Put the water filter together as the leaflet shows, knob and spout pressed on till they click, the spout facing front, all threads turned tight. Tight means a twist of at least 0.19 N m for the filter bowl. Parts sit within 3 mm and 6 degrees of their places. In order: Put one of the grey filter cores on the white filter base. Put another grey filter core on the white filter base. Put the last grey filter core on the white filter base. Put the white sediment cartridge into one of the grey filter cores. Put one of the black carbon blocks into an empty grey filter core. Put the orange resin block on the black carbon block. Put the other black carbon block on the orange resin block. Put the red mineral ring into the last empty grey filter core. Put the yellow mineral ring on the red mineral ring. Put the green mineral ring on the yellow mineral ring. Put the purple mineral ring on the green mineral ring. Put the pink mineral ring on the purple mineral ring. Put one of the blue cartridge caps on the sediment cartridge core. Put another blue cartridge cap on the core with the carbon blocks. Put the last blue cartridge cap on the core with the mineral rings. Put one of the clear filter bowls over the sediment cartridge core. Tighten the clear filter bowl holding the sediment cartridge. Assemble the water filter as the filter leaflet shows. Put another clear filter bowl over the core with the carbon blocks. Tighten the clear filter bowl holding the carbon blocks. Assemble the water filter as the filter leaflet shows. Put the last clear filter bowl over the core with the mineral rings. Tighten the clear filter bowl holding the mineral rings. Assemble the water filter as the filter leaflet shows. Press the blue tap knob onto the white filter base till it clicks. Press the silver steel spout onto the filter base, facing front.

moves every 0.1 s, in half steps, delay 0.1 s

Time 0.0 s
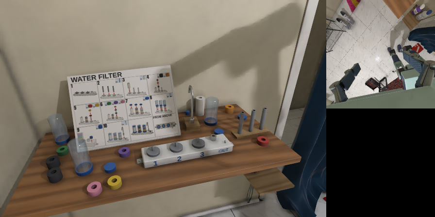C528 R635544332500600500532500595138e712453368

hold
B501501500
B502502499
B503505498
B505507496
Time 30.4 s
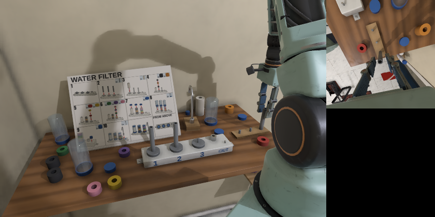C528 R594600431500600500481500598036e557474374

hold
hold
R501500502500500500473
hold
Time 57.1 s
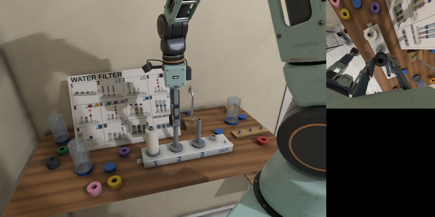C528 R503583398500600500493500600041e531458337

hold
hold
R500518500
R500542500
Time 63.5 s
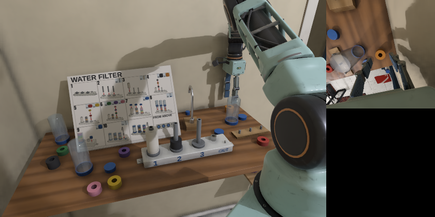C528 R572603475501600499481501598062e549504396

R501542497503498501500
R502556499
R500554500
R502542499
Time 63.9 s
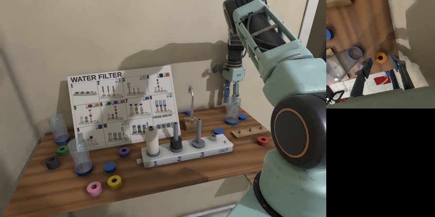C528 R572614475500600500480500598062e550507398

R502528499
R500514500
hold
hold
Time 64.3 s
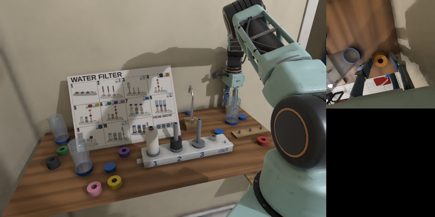C528 R573617475500600500480500598062e550509399

hold
R500500500500500500472
hold
hold
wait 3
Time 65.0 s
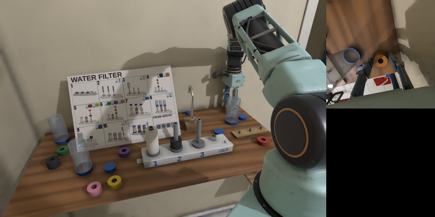C528 R572617475500600500480500598044e550509399

hold
hold
hold
R500500500500500500493
R500500500500500500504
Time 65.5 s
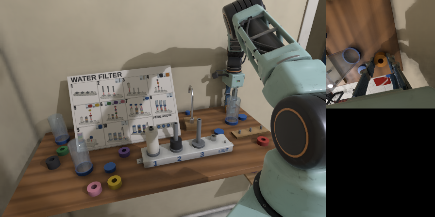C528 R572617475500600500480500598039e550509399

hold
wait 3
R500478500
R499452498
R497426497
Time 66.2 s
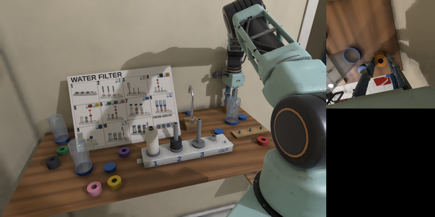C528 R572616475500600500480500598039e550508398

R494412494e491458480
R488404490e486452473
R481404481e485446469
R470406470e480440461
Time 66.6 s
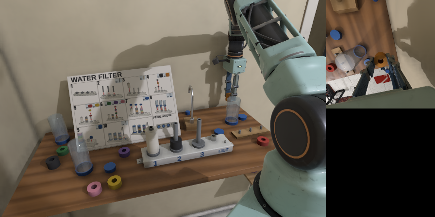C528 R571598473500600501480499598039e548498393

R461410461e475438454
R448422450e470436447
R439434443e466436440
R432450435e467442437
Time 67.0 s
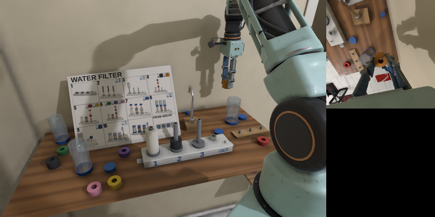C528 R561577464500600501480499598039e540480379

R426462431e468448435
R426474429e472452434
R425482427e476458434
R423490426e479462435
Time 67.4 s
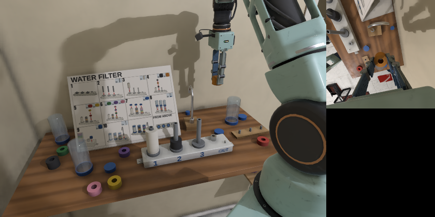C528 R545569448500600501480499598039e534469363

R420496425
R421502426498500501500
R423506426
R423510426
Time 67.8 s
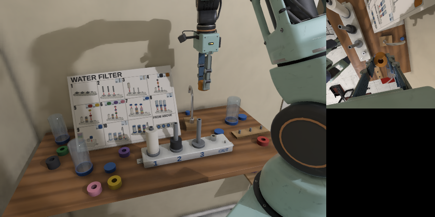C528 R530568434500600501480499598039e532463353

R423514428
R423520428
R423524428
R426528429
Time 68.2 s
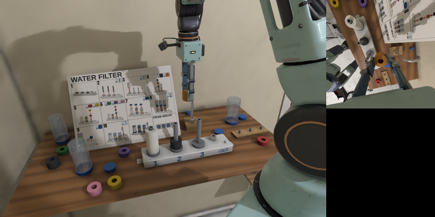C528 R511572416500600501480499598039e530459341

R432530435
R449524452
R468518471e486502490
R486510486
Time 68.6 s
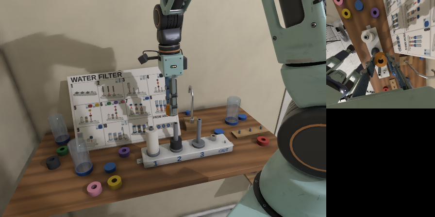C528 R498578404500600501480499598039e528459337

hold
hold
hold
hold
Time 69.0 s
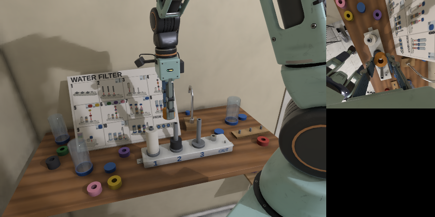C528 R497579403500600500480500598039e527459337

hold
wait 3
R516504486
R530506472
R529508475
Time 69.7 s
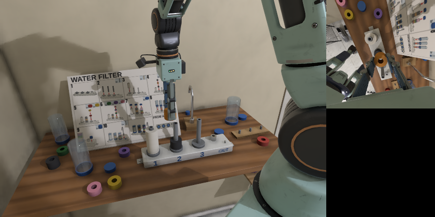C528 R500580400500600501480499598039e530457335

R517508488
R505514496
R502516499
R500516500
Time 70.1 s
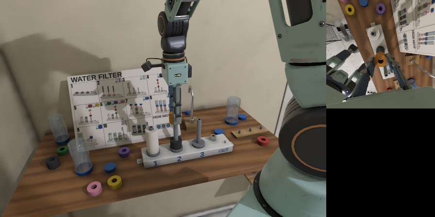C528 R503582398500600500480500598039e531457335

R500512500
R500506500
hold
hold
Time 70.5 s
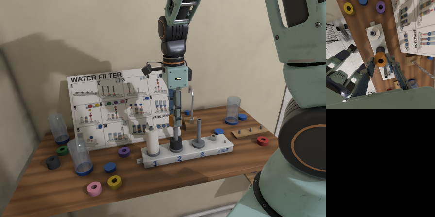C528 R503584398500600500480500598039e529458336

R500522500
R500544500
R500562500
R500566500
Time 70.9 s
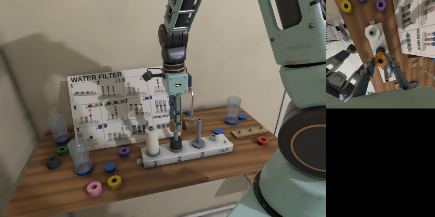C528 R503590398500600500480500598039e527459338

R500552500
R500530500
R500512500
hold
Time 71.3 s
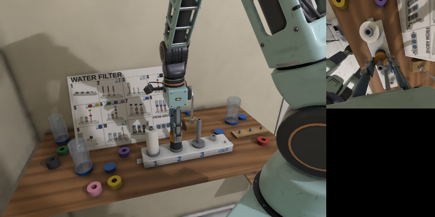C528 R503600398500600500480500598039e522463344

hold
R500502500500500500523
hold
hold
hold
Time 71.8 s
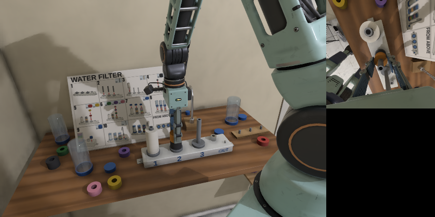C528 R503600398500600500480500598052e522463344

hold
hold
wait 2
R498478501
R491456499
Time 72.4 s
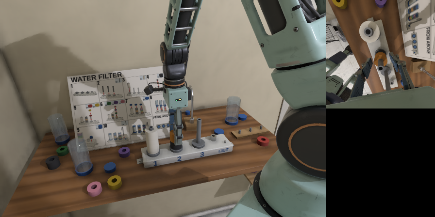C528 R503600398500600500480500598062e522463343

R467440497501498502500
R439434494499496503500
R420436495497494503500e495496474
R413446493498492505500e488500483
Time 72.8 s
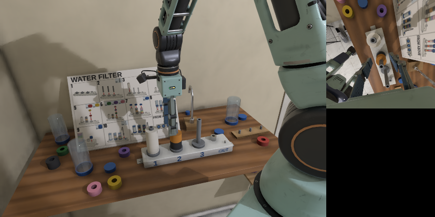C528 R493586398498600500478499598062e525460337

R408456492498492507500e485504493
R404460494498490507500e480506499
R404464492496490508500e473510503
R399468491497490510500
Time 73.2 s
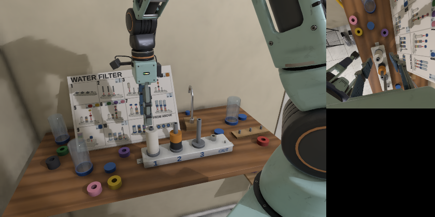C528 R473576396494600499472500596062e520461336

R397476492497488510500
R397484492497488510500
R398490494495490510500
R398496494495490510500
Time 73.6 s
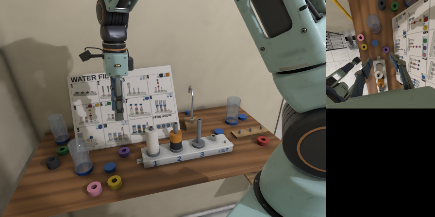C528 R451571394488599495464500593062e512466339

R398506494498488511500
R397516492498488511500
R401526491497488510500
R404534492495490510500
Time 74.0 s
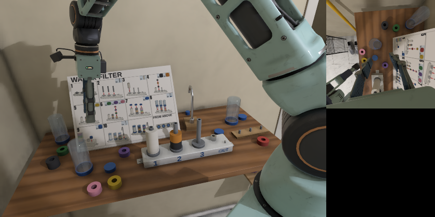C528 R429573393482598491456500590062e501476345

R406546493495490510500
R411554496497490510500e447568523
R417562494497490510500
R423570493497492510500
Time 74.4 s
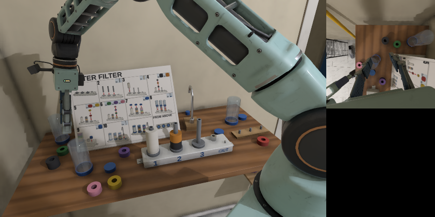C528 R409584391478597486449501586062e489491351

R433574496498494507500
R442572497498494507500
R459556498
R475538501
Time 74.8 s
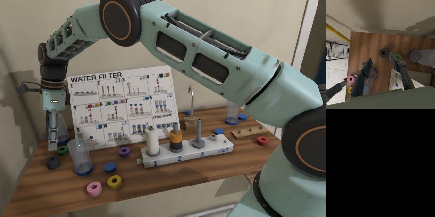C528 R396597390475595483445501583062e482505355

R487518500
hold
hold
hold
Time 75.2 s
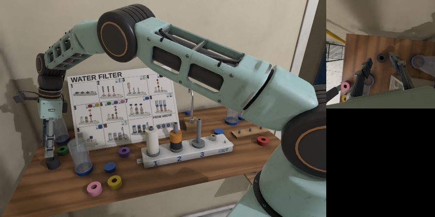C528 R392602390474595483444500583062e480510355

hold
hold
hold
R498520501
R499542503
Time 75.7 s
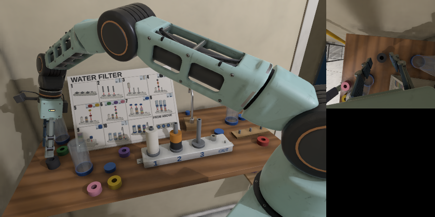C528 R392604390474595483444500583062e480511356

R499556503499500498500
R501552502
R500542500
R500528500
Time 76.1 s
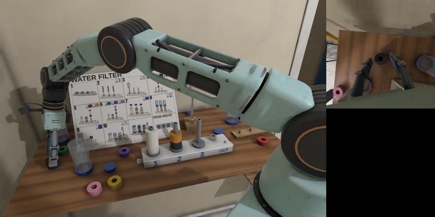C528 R392614390475595482444501583062e479516357

R500514500
hold
hold
hold
R500500500500500500472
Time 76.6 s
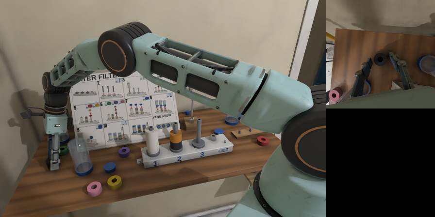C528 R392617390475595482444500583062e478518357

hold
hold
hold
hold
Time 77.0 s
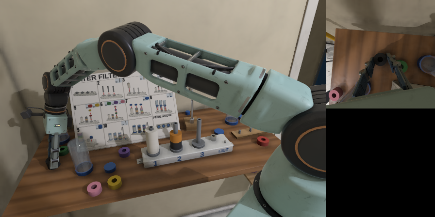C528 R392617390475595482444500583041e478518357

hold
hold
R500500500500500500492
hold
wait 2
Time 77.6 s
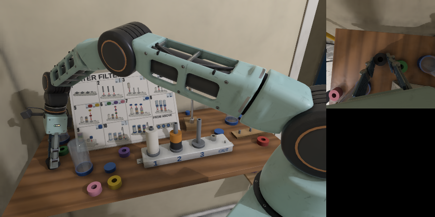C528 R392617390475595482444500583040e478518357

hold
R500476500
R502448499
R511418500
R522402503e519434483
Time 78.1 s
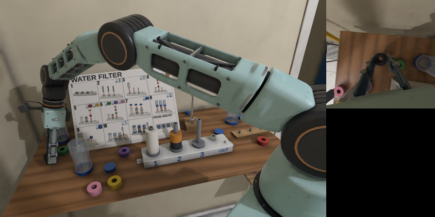C528 R393607390474595483445500583040e480511356

R540398505e529420481
R556406503
R572418506
R584430508
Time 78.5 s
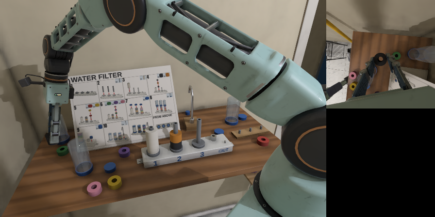C528 R402588391474595483445500583040e486497353

R594444509
R601454509
R603464510
R608470510
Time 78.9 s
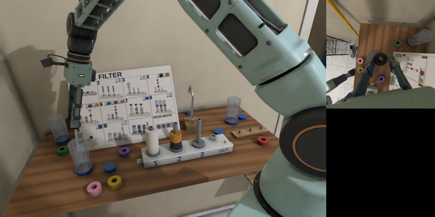C528 R426575393474595483445499583040e504476349

R610476510
R610482510
R610488512
R612494511
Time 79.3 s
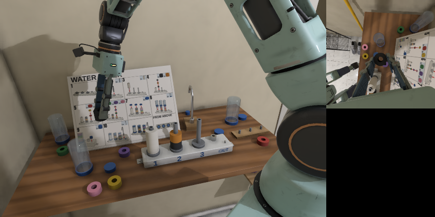C528 R449571395474595483445500583040e518465346

R612500511
R612504511e543478485
R610510512
R610516510
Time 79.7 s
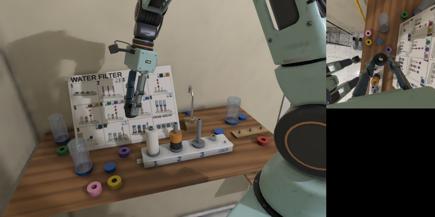C528 R471571397474595483445500583040e527461344

R605524509
R599528509
R573524508
R546516505
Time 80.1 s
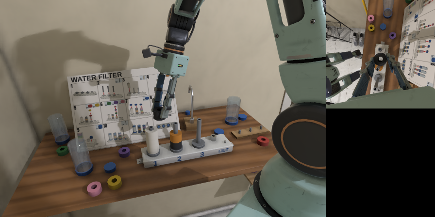C528 R493576399474595482445500583040e534459343

R522510501
hold
hold
hold
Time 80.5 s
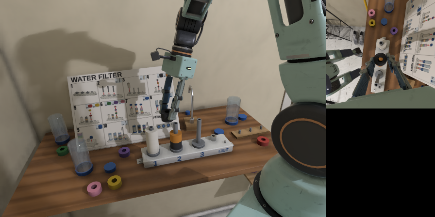C528 R497578399475595483444500583040e536459344

hold
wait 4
R521502499
R539506497
R535508498
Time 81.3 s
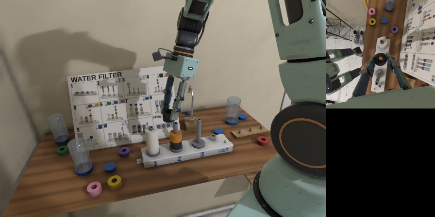C528 R501579399475595483444500583040e537458344

R519510500
R506514500
R502516499
R500514500
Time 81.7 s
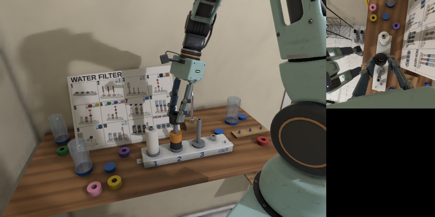C528 R504581399475595482444501583040e537459345

R500512500
R500508500
hold
hold
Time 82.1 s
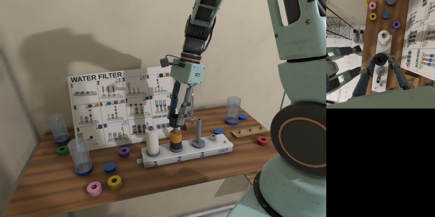C528 R504583399475595482444501583040e537459346

hold
R500520500
R500540500
R500544500
R500530500
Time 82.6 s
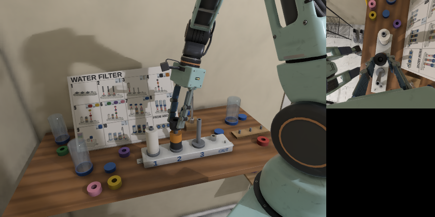C528 R504589399475595482444501583040e535461350

R500516500
hold
hold
R500500500502500499522
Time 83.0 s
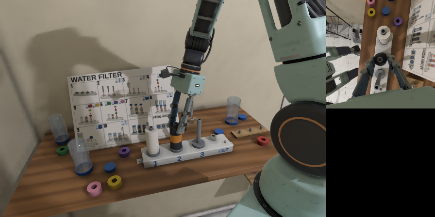C528 R504592399475595482444501583040e534462351

hold
hold
R500500500
hold
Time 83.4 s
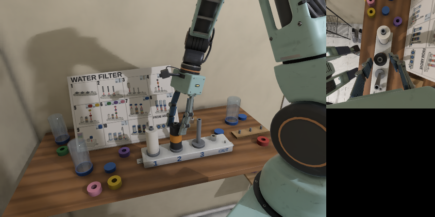C528 R504592399475595483444500583062e534462351

hold
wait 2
R504478501
R513454502500502500500
R547450507501510497500
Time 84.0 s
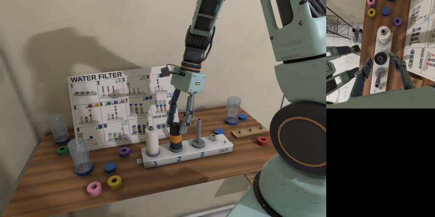C528 R504588399475595483445500583062e535461350

R583462513502520495500
R602480517504530492500
R603494514503534490500
R598504514503536490500
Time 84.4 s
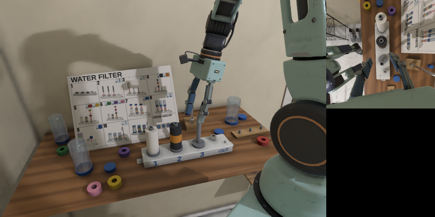C528 R522581402476597490460500592062e542457343

R595510515502536489500
R590514515502536487500
R586516514502536487500
R583520513502536489500e496504512
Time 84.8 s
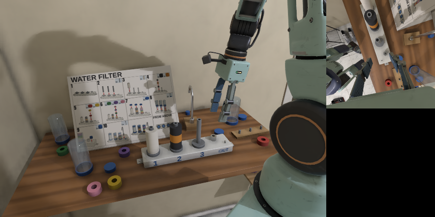C528 R545584405483599498490500599062e547456342

R582524511500536487500e493508522
R583528513500536487500e496512531
R584532515500536487500
R588540513498538488500
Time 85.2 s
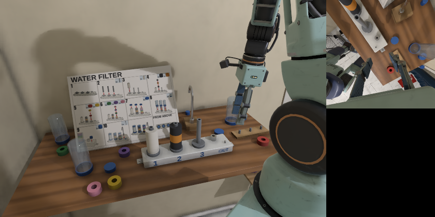C528 R563590408491600501517500599062e546459349

R588548513498536488500
R585554512498532488500
R581556512499528490500
R560546508500518494500
